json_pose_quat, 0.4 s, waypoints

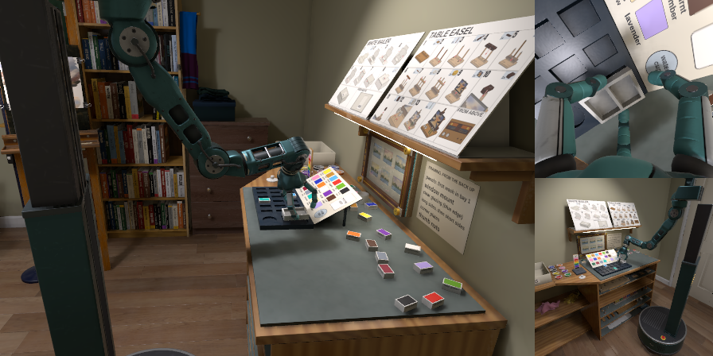R 571 47 884, 31 -5 -95, 26 -96 14, 66, tips 0 -36 152, 40 23 152, -36 21 153. Base. Camera 45 -893 1361, 37 87 -32, 92 -38 3
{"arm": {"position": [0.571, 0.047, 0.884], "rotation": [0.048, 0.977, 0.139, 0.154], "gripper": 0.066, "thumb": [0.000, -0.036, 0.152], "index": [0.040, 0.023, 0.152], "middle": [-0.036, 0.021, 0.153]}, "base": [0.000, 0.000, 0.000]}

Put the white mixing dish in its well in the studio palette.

{"arm": {"position": [0.572, 0.047, 0.875], "rotation": [0.051, 0.977, 0.139, 0.150], "gripper": 0.052, "thumb": [0.000, -0.027, 0.150], "middle": [-0.024, 0.014, 0.150]}}
